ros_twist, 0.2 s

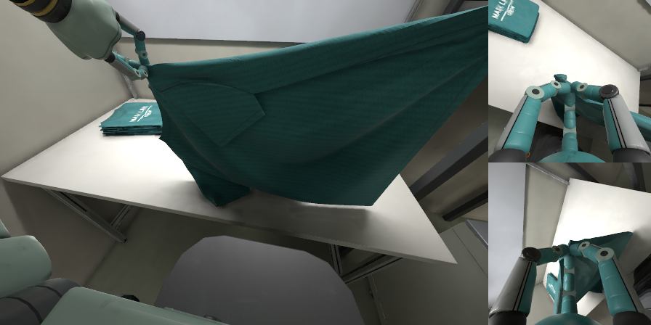R 462 -309 496, 74 -1 -67, -66 21 -73, 2, tips 0 -10 143, 8 3 143, -8 4 143. L 462 316 395, 74 0 -67, 58 -50 64, 1, tips 0 10 143, 5 -3 142, -7 -4 142. Base. Camera 105 16 492, 70 14 -70, 19 -98 0

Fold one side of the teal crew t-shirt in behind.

right_twist: {linear: {x: 0.064, y: 0.000, z: -0.066}, angular: {x: -0.01, y: 0.04, z: 0.00}}
right_gripper: {position: 0.024}
right_thumb: {thumb_x: 0.000, thumb_y: 0.000, thumb_z: 0.000}
right_index: {index_x: 0.000, index_y: 0.000, index_z: 0.000}
right_middle: {middle_x: 0.000, middle_y: 0.000, middle_z: 0.000}
left_twist: {linear: {x: 0.067, y: -0.003, z: -0.063}, angular: {x: 0.00, y: 0.05, z: 0.00}}
left_gripper: {position: 0.024}
left_thumb: {thumb_x: 0.000, thumb_y: 0.000, thumb_z: 0.000}
left_index: {index_x: 0.000, index_y: 0.000, index_z: 0.000}
left_middle: {middle_x: 0.000, middle_y: 0.000, middle_z: 0.000}
cmd_vel: {linear: {x: 0.000, y: 0.000}, angular: {z: 0.00}}
